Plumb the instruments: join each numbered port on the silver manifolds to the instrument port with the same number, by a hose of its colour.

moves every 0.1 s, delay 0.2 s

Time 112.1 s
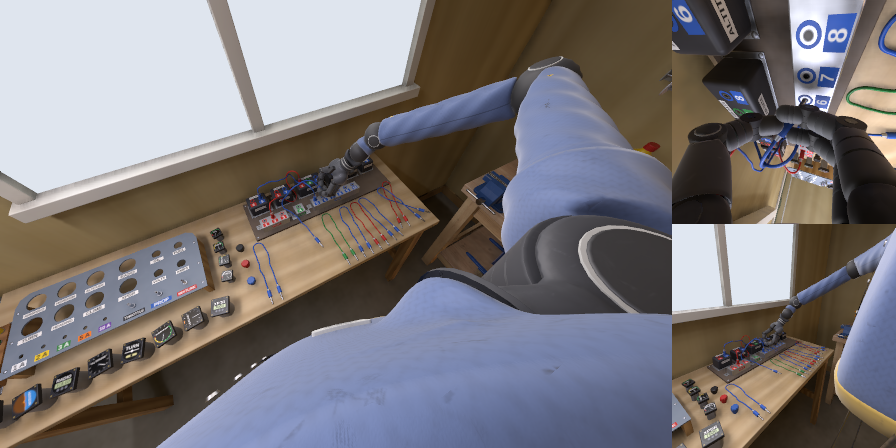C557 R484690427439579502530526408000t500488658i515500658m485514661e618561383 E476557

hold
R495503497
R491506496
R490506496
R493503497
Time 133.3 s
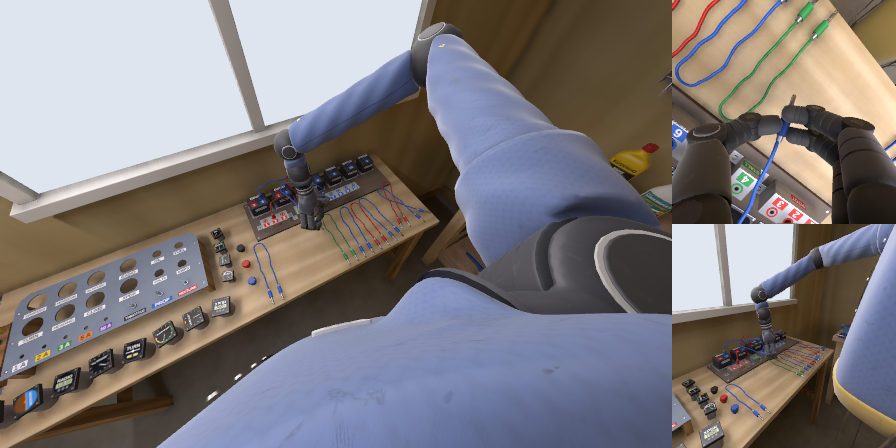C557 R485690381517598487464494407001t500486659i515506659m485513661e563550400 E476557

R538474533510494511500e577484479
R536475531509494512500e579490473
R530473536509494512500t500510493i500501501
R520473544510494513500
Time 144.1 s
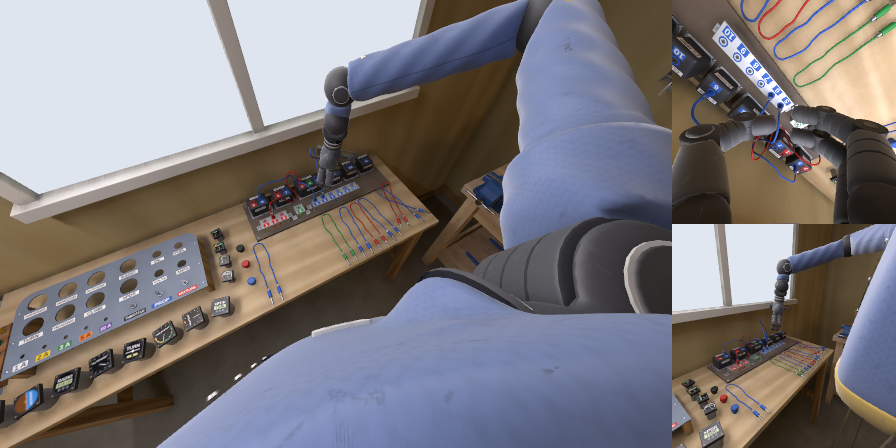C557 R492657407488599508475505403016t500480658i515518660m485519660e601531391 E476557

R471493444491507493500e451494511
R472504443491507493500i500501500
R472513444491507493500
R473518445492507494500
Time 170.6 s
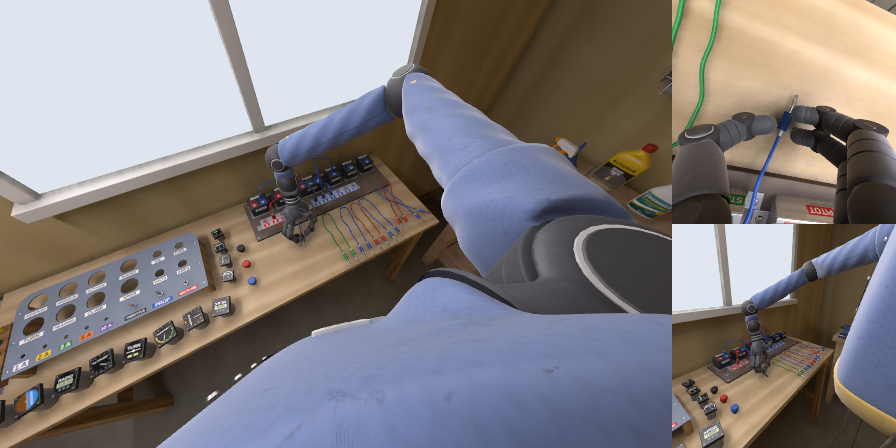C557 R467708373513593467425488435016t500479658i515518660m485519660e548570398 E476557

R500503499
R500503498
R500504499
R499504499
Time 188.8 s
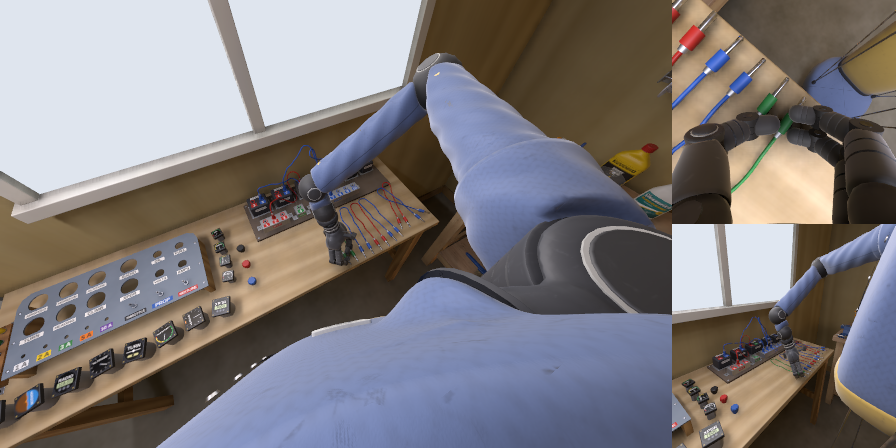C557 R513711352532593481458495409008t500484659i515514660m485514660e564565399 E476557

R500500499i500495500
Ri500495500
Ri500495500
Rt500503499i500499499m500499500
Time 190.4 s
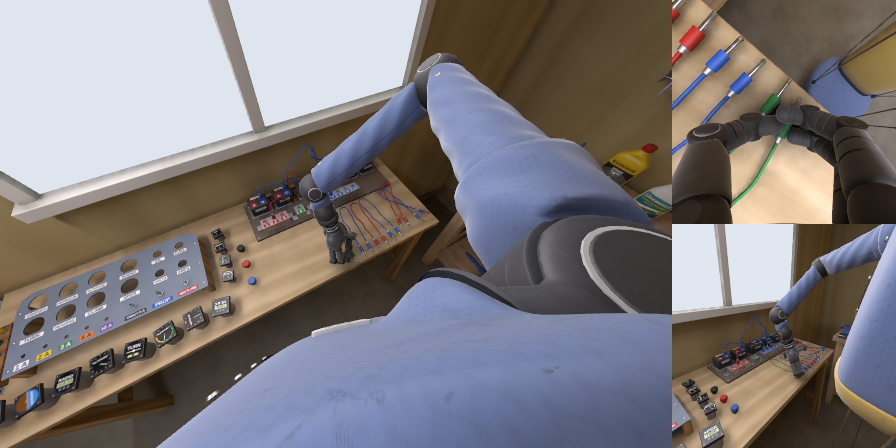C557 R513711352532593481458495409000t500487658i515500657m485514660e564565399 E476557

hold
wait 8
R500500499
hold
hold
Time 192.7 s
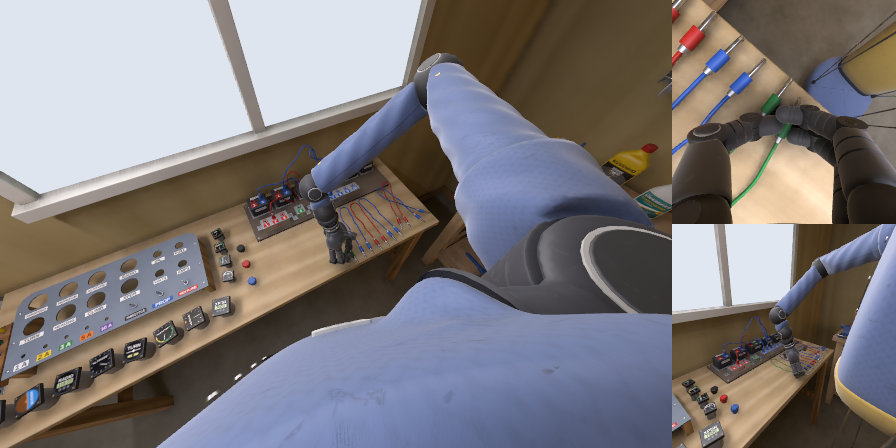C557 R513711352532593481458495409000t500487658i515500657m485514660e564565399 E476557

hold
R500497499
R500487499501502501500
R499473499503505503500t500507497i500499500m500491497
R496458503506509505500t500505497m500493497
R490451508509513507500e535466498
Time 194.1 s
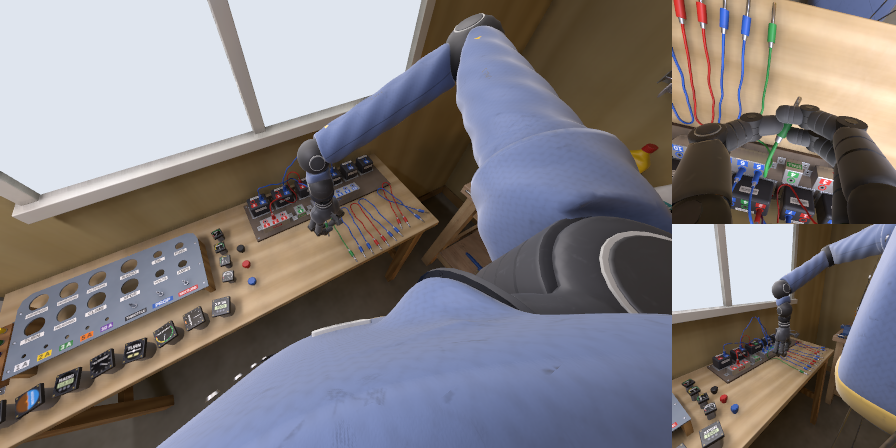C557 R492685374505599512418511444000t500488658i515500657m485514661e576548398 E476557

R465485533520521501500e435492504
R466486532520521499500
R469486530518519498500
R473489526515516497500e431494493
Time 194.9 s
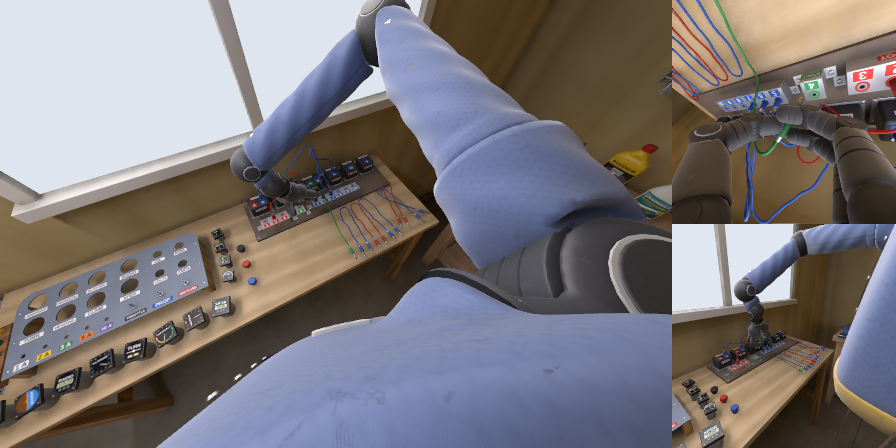C557 R467676401522583551403524503000t500488659i515500657m485514661e526540397 E476557

R492523512e472505491
R498513505e485501495
R499503499500500500500
R500499497t500507495i500498499m500491495
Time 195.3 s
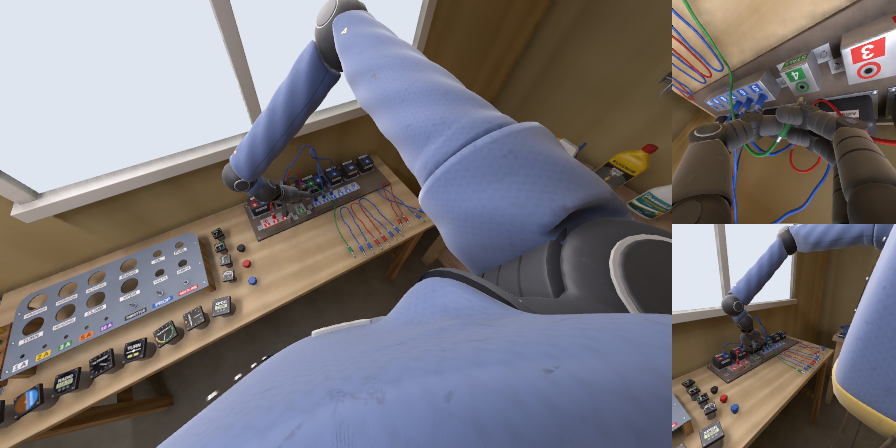C557 R462686410528579555404526512000t500488659i515500657m485514661e506540392 E476557

R499498498t500506496i500499500m500492496
hold
hold
hold
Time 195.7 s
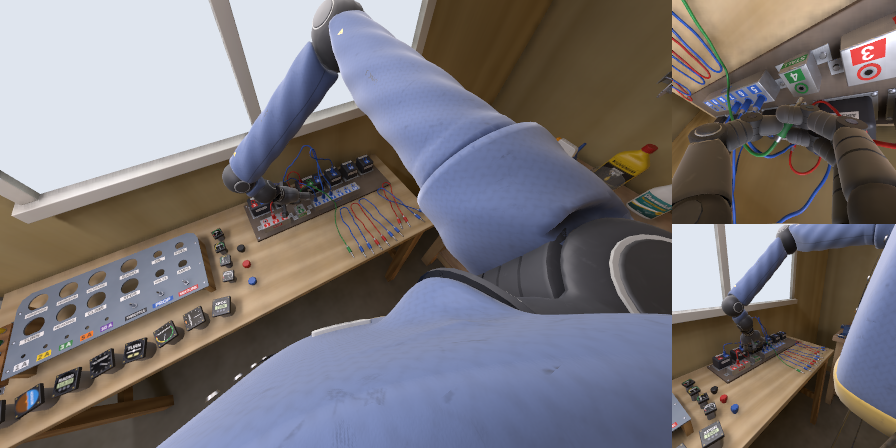C557 R462686410528579555404526512000t500488659i515500658m485514661e504540391 E476557

hold
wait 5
R501504500
R502510501
R503513501
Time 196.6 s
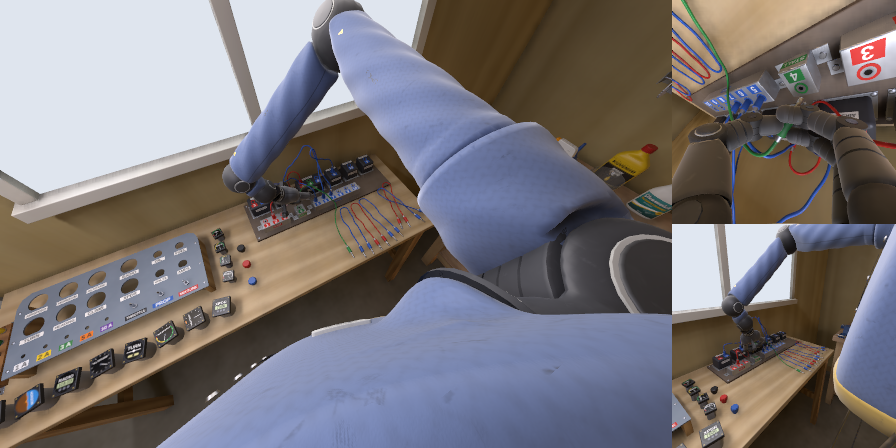C557 R462686410528579555404526512000t500488659i515500658m485514661e504540391 E476557

R503511501
R502508503
R501505503
R500502503t500503498i500501500m500494497
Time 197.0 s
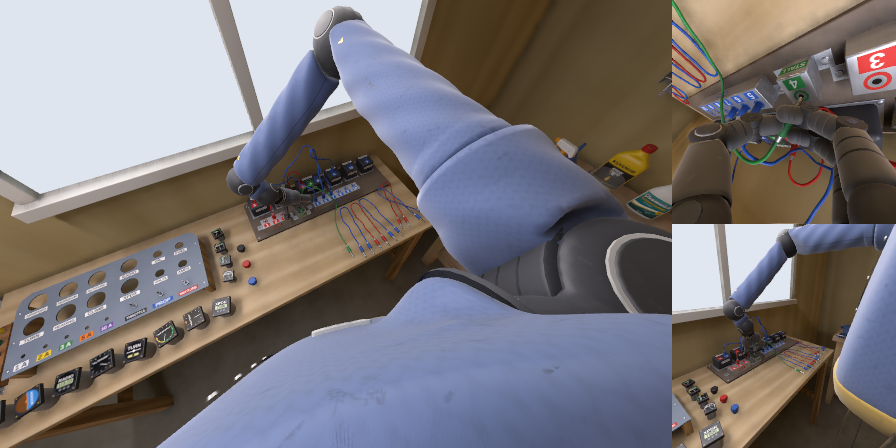C557 R463691411528579555404526512000t500488659i515500658m485514661e505544391 E476557

R500501502
hold
R500500499t500505497i500499500m500493497
R499500498t500506496m500492496
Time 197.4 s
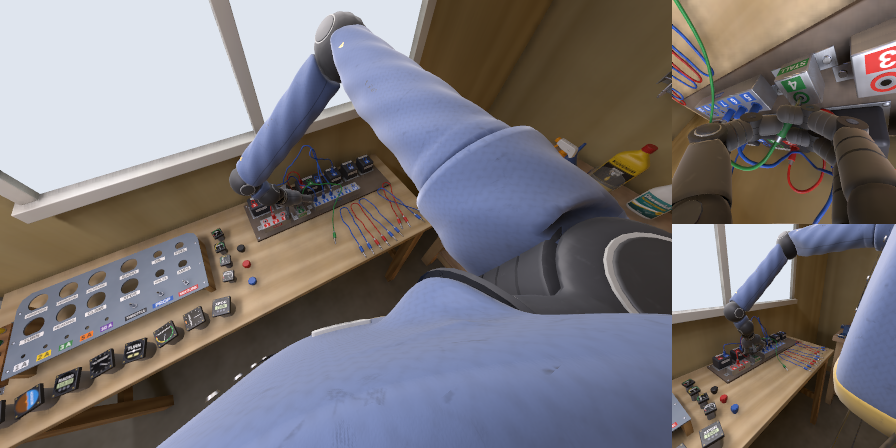C557 R464693412528579555404526512000t500487659i515501658m485514661e505545392 E476557

Ri500498500
R498498496
R497496493i500499500
R496496491i500499499
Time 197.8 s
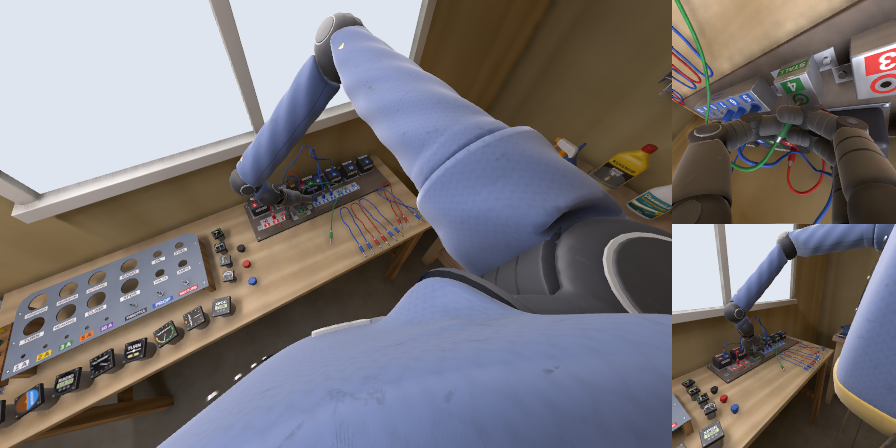C557 R463694412528579555404526512000t500487659i515501658m485514661e505546392 E476557

R496496491t500504498i500501500m500494497
R496497491
R495499491t500504497m500493496
R496500492t500506497i500499500m500492496
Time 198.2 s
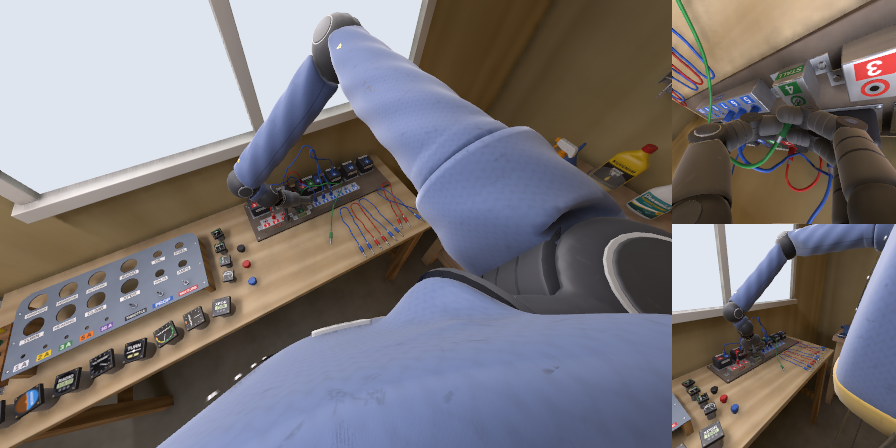C557 R462693410528579555404526512000t500487659i515501658m485514661e504545391 E476557

R497500493t500506496i500498499m500491495
R498500496t500507496i500497499m500490495
Rt500508495i500497498m500489494
Rt500509494i500497498m500488493
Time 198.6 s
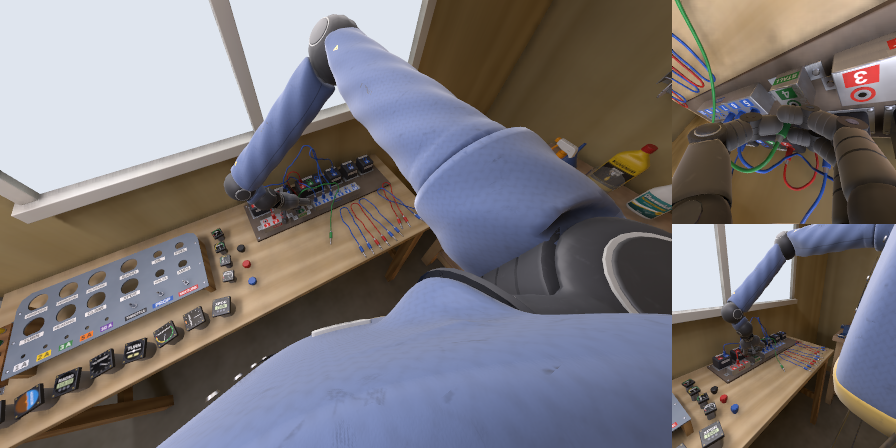C557 R461693407528579555404526512000t500487659i515501658m485515662e502546390 E476557

hold
Rt500511493i500496497m500487493
R499500498t500517488i500491494m500482490
R499502498t500520485i500489492m500479487
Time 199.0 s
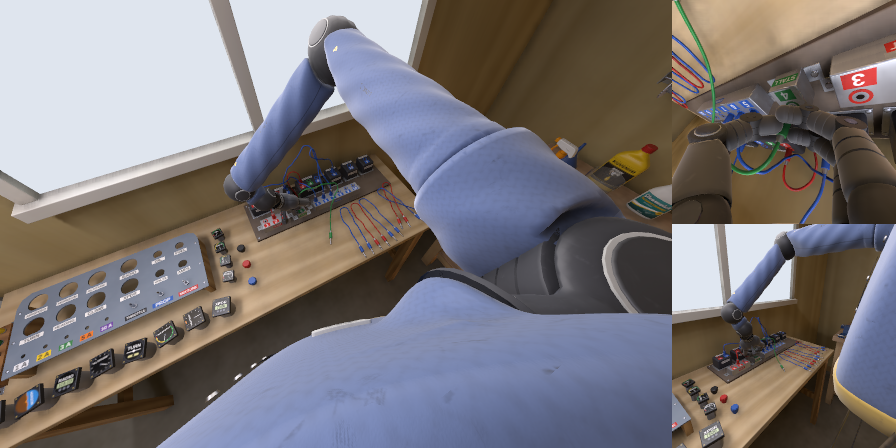C557 R461693407528579555404526512000t500487659i515500658m485515662e502546390 E476557

R500504498t500520485
R500505497t500520486i500489493m500478487
R499505497
R499506497
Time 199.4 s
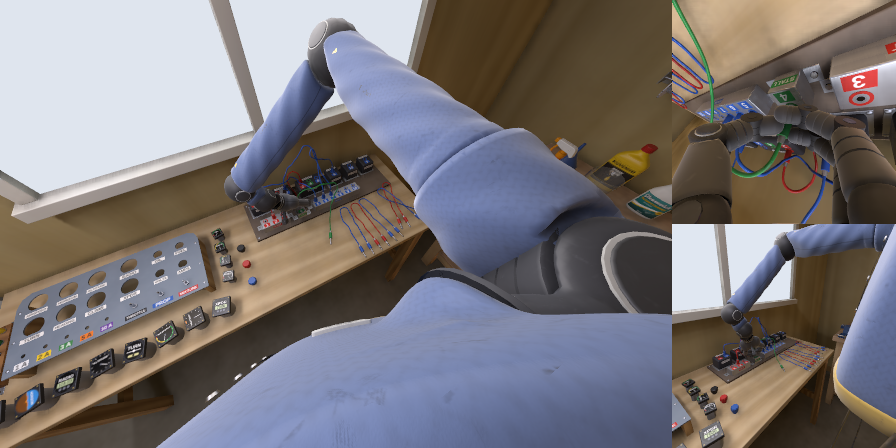C557 R461694407528578555404526512000t500488658i515498657m485515662e501547390 E476557

R500506498
R500506498499500501500
R500507497495500503500
R500507497490500504500
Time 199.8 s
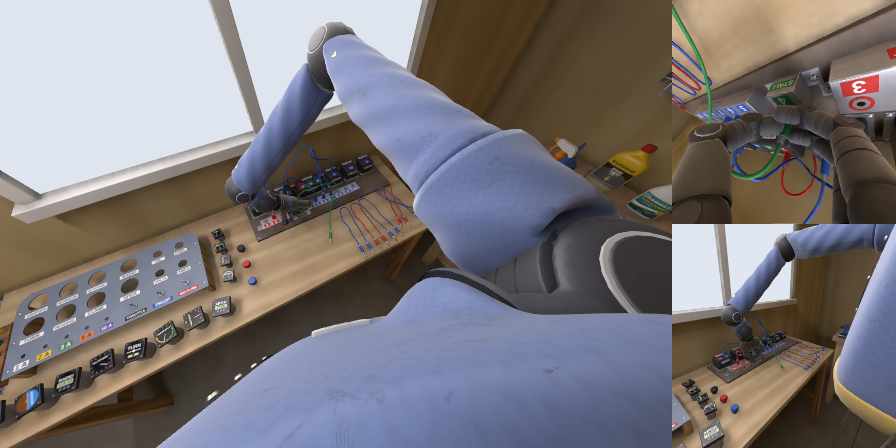C557 R461696408528578555404526512000t500488658i515497657m485515662e501549390 E476557

R500507498487500505500
R501508498487500506500
R500509497487499507500
R500509496488499506500
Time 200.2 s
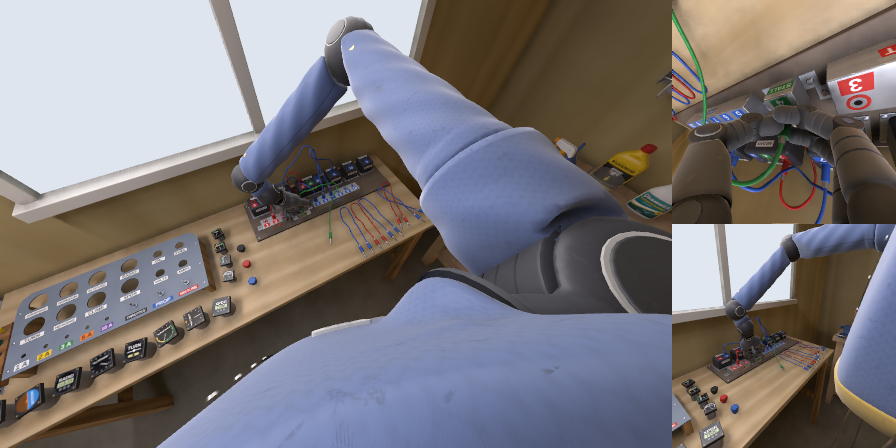C557 R461697408524586545403522510000t500488657i515497657m485514661e510548394 E476557

R500508497492500504500
R499509497
R499509497498500500500
R499511497499500499500
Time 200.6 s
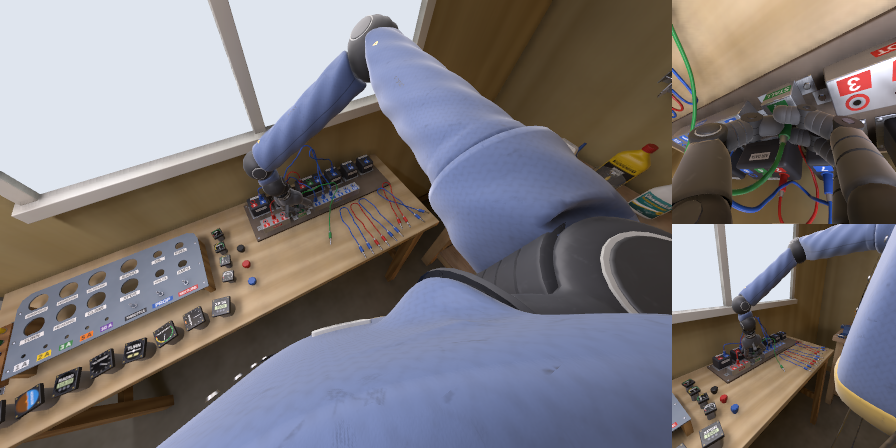C557 R460700408517592534402516507000t500488657i515497656m485514661e522548397 E476557

R500513497
R501515498
hold
R500499500500500500500
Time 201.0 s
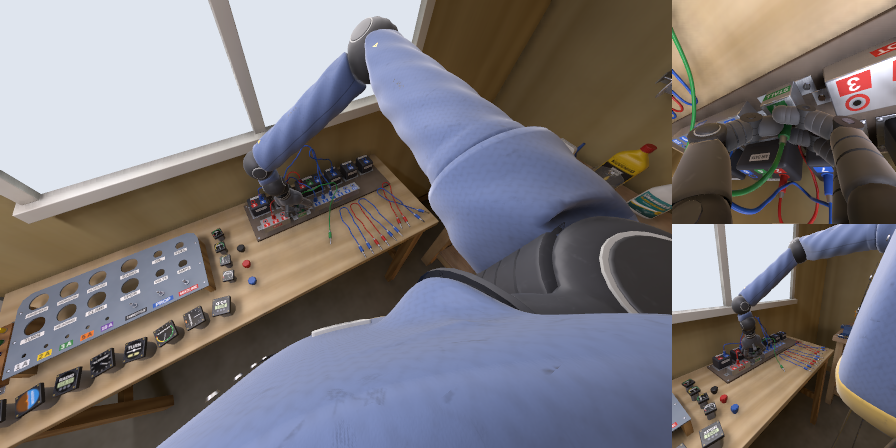C557 R460700409518592534402516508000t500488657i515496655m485514660e522548398 E476557

hold
hold
hold
hold
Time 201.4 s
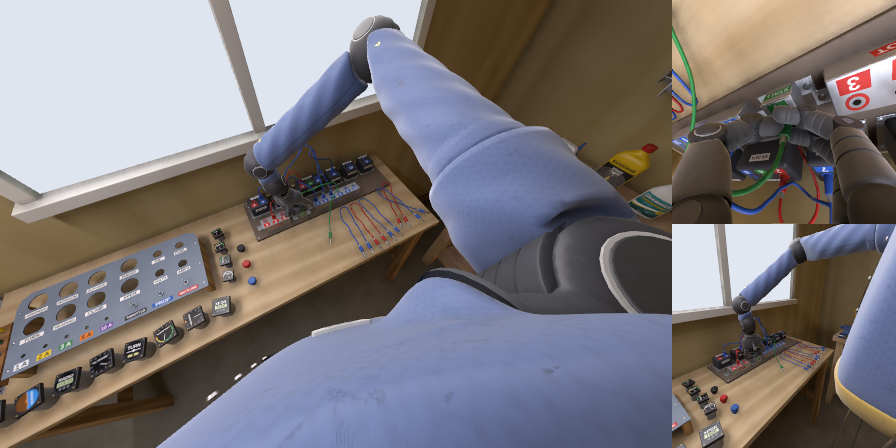C557 R460699408517592534402516508000t500488657i515496656m485514661e524548397 E476557

R499499499t500512493i500495497m500487494
R499499498t500502499i500499499m500497499
Rt500499500i500501500m500501500
R500497498t500498500i500502500m500502500
R500488492t500497500i500504500m500503500
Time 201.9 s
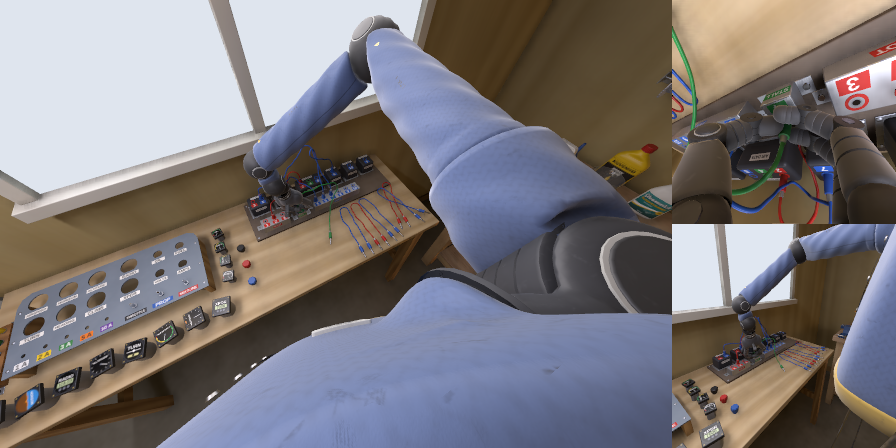C557 R460699407517592534402516508000t500487658i515497657m485515661e523548397 E476557

R499476484t500494500i500509501m500505499
R498464471i500515502m500506498e496478499
R500458461499499500500i500515502m500504498e499473499
R511467459492494502500i500511502m500499499e528476504
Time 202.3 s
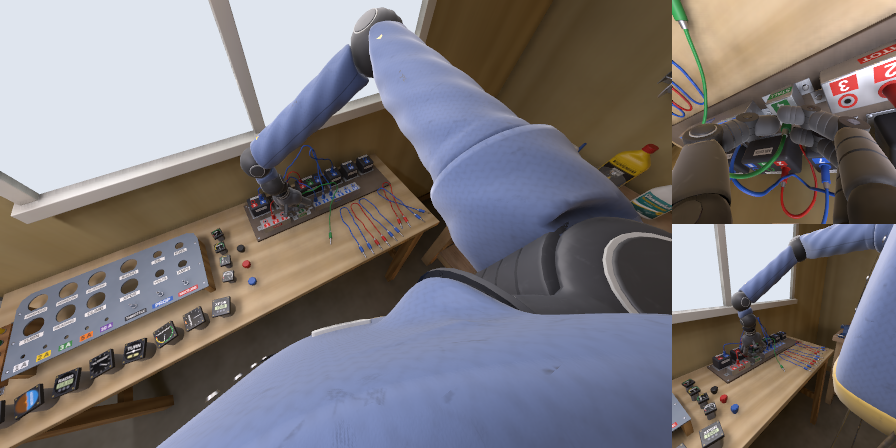C557 R461693403517592534402516508007t500482658i515504657m485519661e524545397 E476557

R524482465485489505500i500507502m500497500e558485508
R534498476480487506500e574492508
R536506485478486506500t500500501e578500505
R536511488476485506500m500499500e576509501
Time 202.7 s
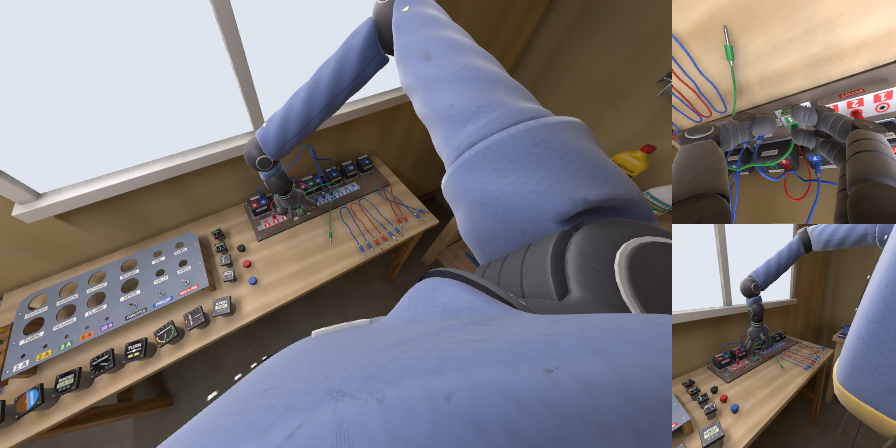C557 R467682388510597523401511495016t500480658i515517660m485520660e535535399 E476557

R537512488474484505500e572519498
R539513488473483504500e561523496
R539513488473483502500e547531496
R535524489476485501500e527539497
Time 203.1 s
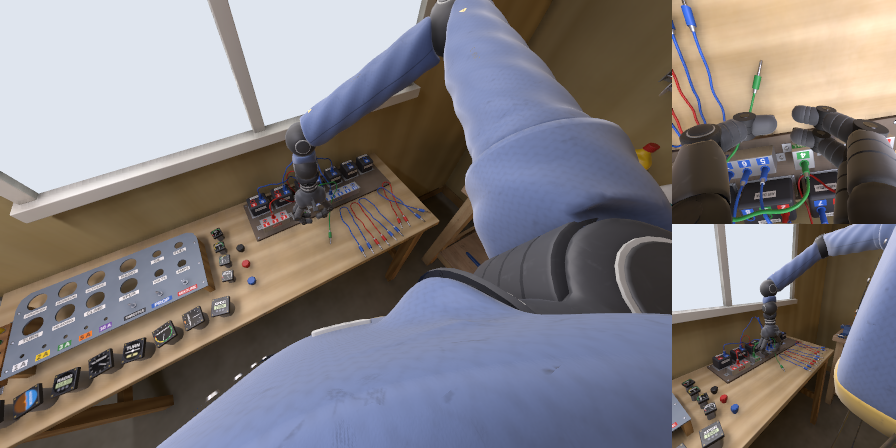C557 R481687382501600490404499471016t500480659i515518660m485519660e564536399 E476557

R529538491480488499500
R518540494487492499500e493539500
R506532497e498537498
R501518498e504525497
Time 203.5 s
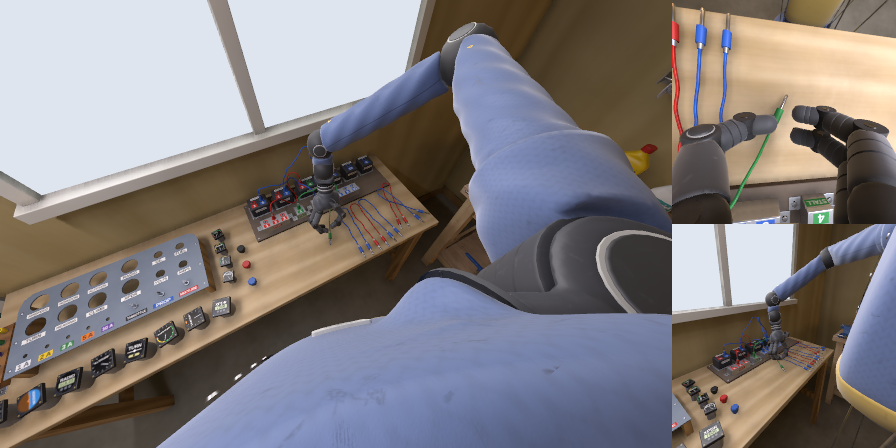C557 R495700377506592460412486455016t500480659i515518660m485519660e575551398 E476557

R501506498
hold
hold
hold
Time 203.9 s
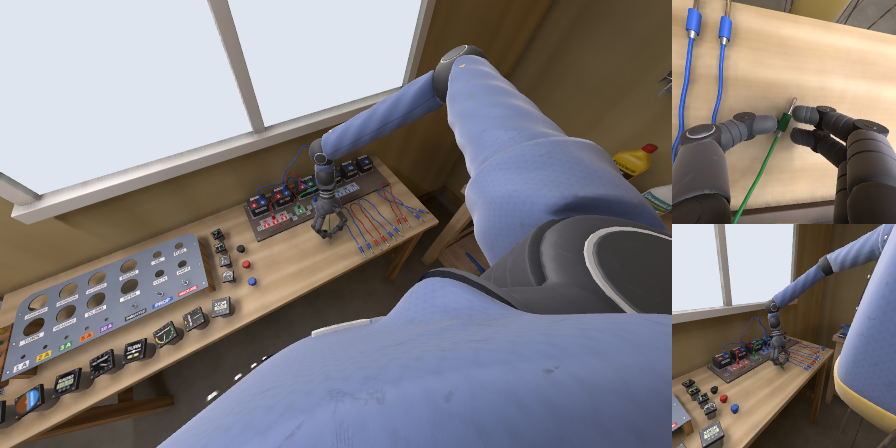C557 R496707376507591458412485454016t500480659i515518660m485519660e575561397 E476557

hold
R499499500
R499499500
hold
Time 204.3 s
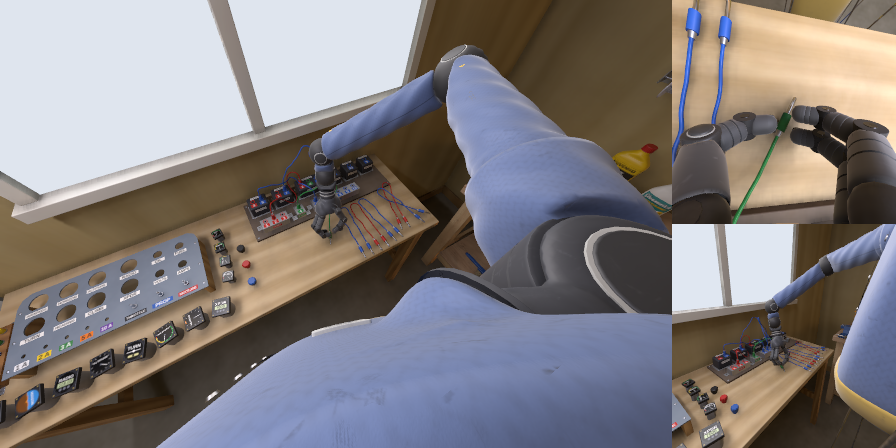C557 R496707377507591458412485454016t500480659i515518660m485519660e575561398 E476557

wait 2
R500502498502502500500
R500504498504503501500
R500505498
R500504498502501500500
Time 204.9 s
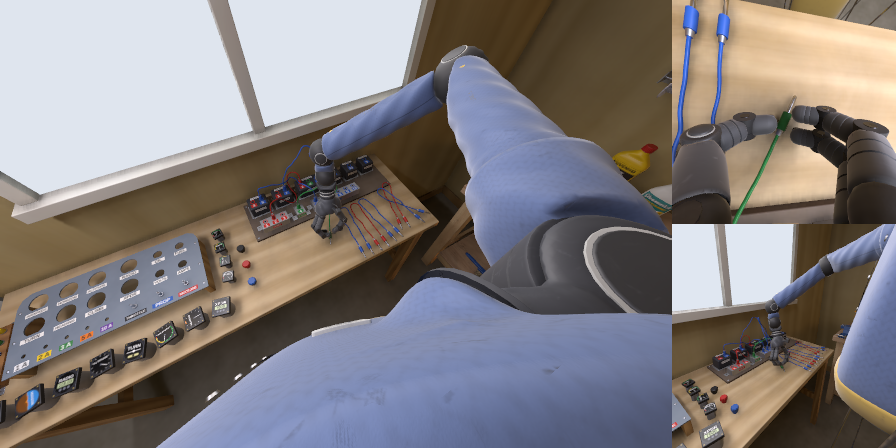C557 R496707377506591460412486456016t500480659i515518660m485519660e576561397 E476557

R500504499
R499504499
R499504499
R500504498
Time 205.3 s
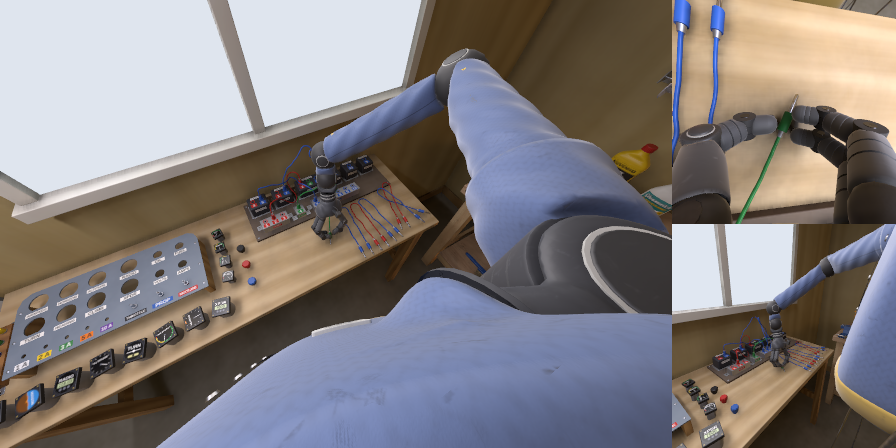C557 R496710377505592462411487456016t500480659i515518660m485519660e577562397 E476557

R500503498
R500499499
R500498499
hold
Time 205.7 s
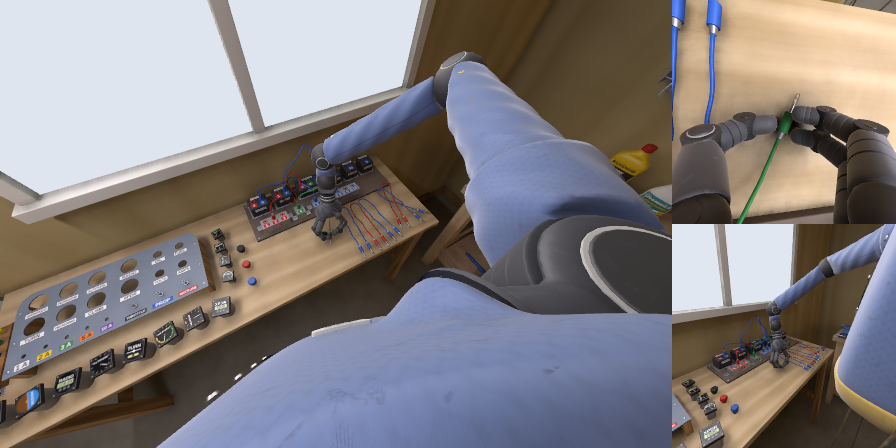C557 R496711377505592462411487456016t500480659i515518659m485519660e576564397 E476557

hold
Ri500500501
hold
hold
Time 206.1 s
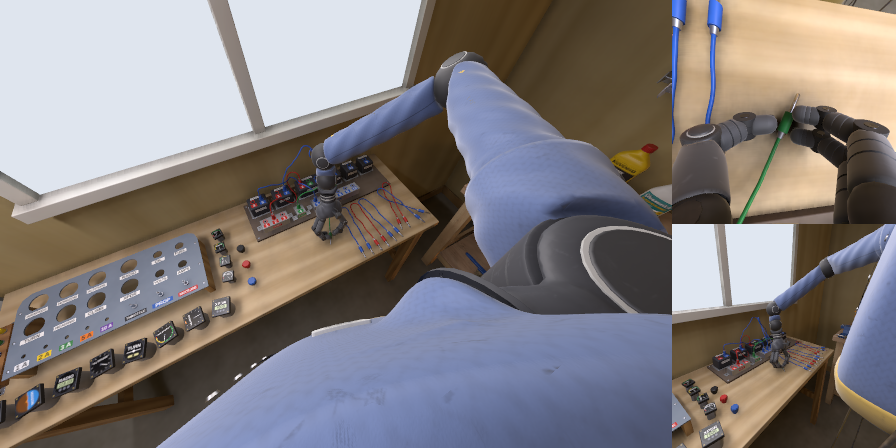C557 R496711377505592462411487456016t500480659i515519660m485519660e576564397 E476557

Rt500501499
Rt500505500m500495500
hold
Rt500504500m500495500
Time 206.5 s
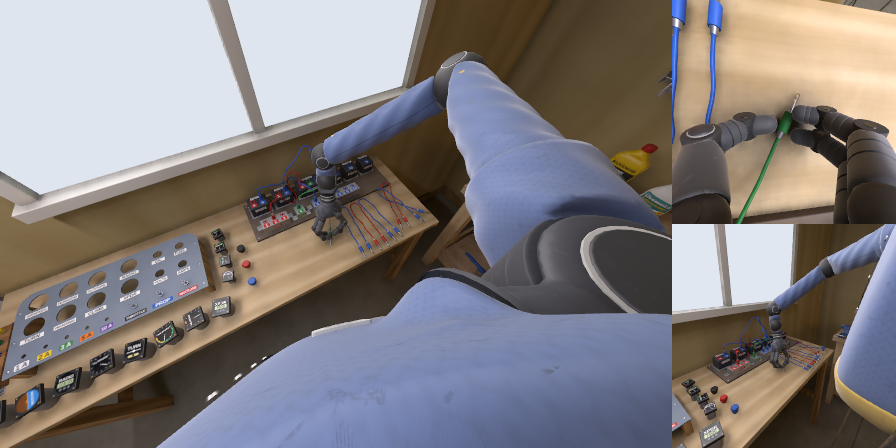C557 R496711377505592462411487456015t500481659i515519661m485519660e576564397 E476557

Rt500504500m500495500
R500499498t500499500i500499499m500499500
R500500498t500501498i500496498m500498498
Rt500505496i500493497m500496497
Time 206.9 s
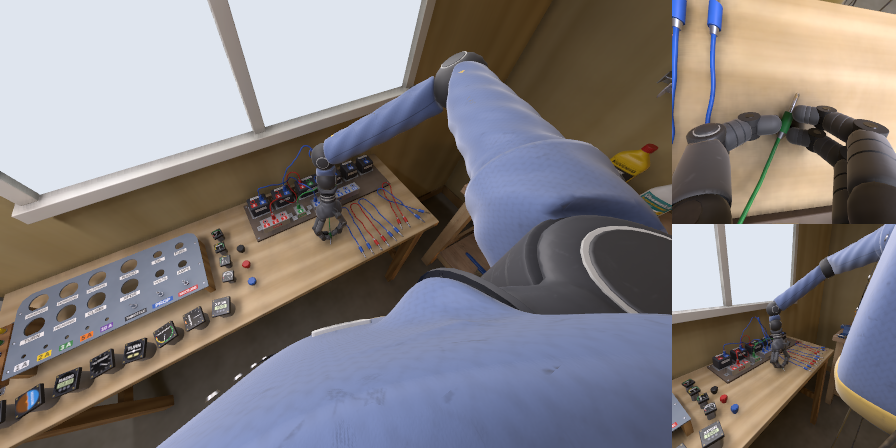C557 R496711377505592462411487456008t500485659i515519661m485513661e576564397 E476557

R500500498t500507495i500493497m500495497
Rt500505497i500496499m500496498
Rt500507497i500496500m500494498
Rt500507496m500494497
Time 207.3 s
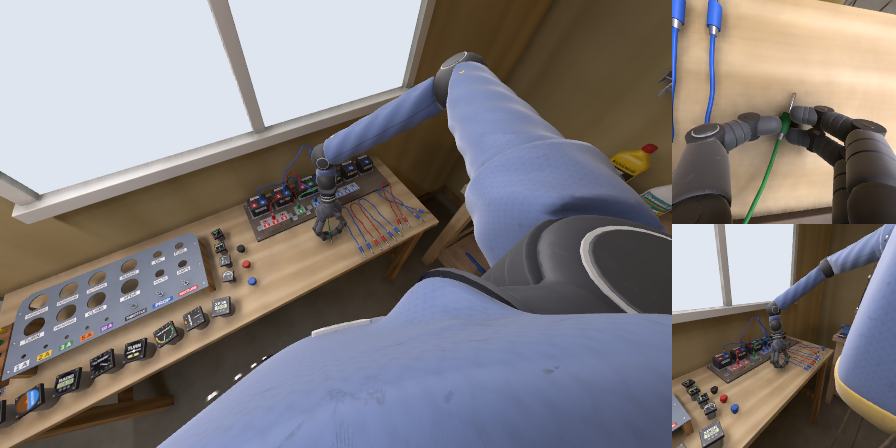C557 R496711377505592462411487456006t500485658i515515658m485513659e577564397 E476557

Rt500508496m500493497
Rt500509495m500492496
hold
Rm500490495
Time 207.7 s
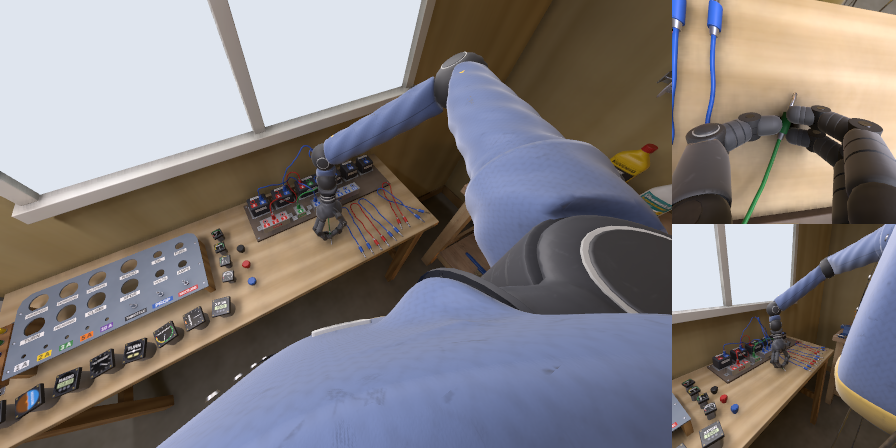C557 R496711377505592462411487456004t500486658i515512657m485513660e577564397 E476557

hold
hold
hold
hold
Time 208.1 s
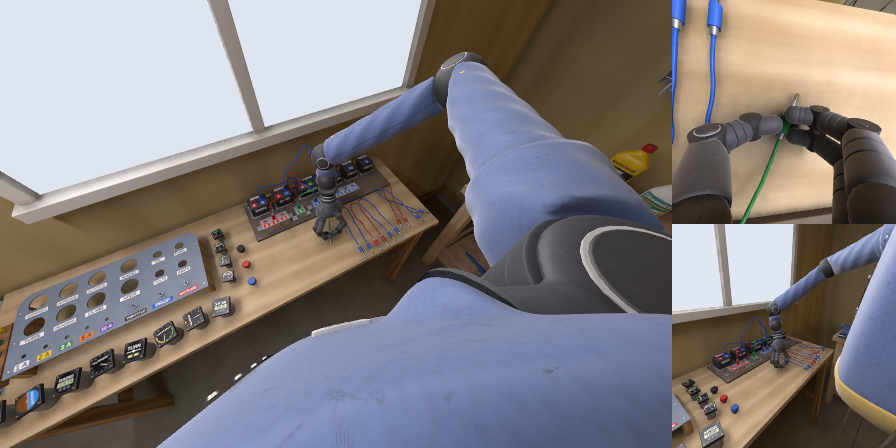C557 R496711377505592462411487456002t500487658i515511657m485513660e577564397 E476557

Ri500502503
hold
hold
R500487498502498500500
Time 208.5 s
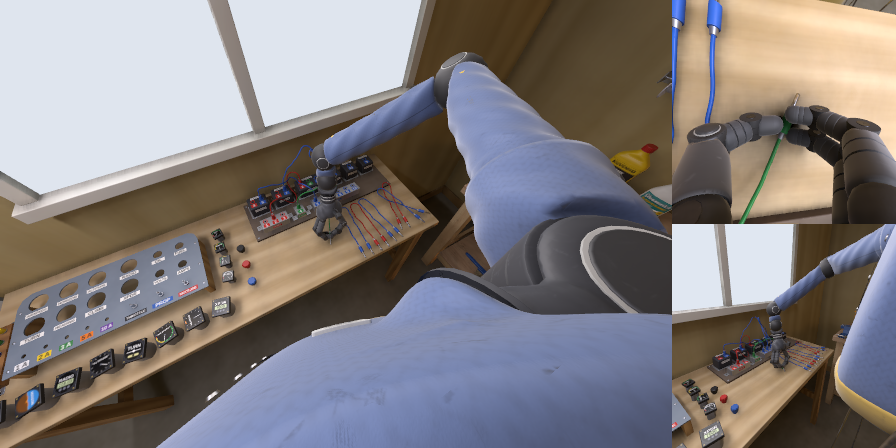C557 R496711377505592462411487456002t500487658i515510657m485513660e577564397 E476557

R501473499505495501500
R503456503510491502500m500489494
R507448507515486503500t500505496i500505503m500491495e515457500
R512452516519482504500t500506496m500490494e521456498
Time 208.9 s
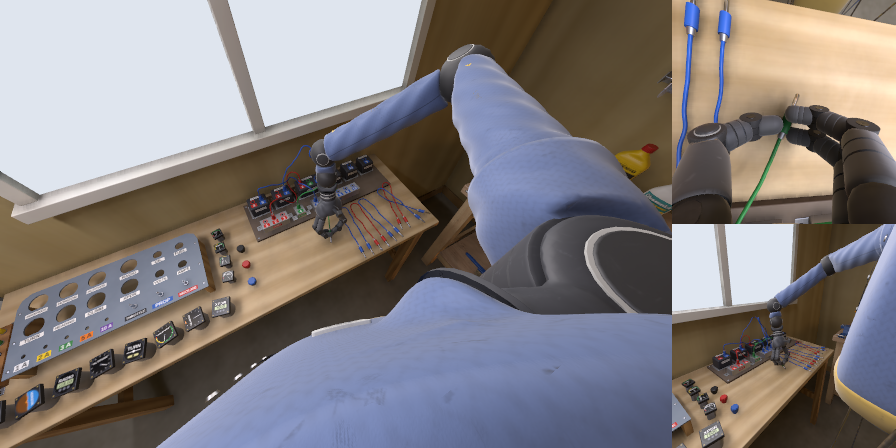C557 R497704377505594467413488452002t500487658i515510658m485514660e579560397 E476557

R518463525520481505500i500504503e530465493
R521470530520480507500t500508495i500503502m500489494e542473488
R522471531520480509500i500502502e554479482
R522471530520480511500e565488475
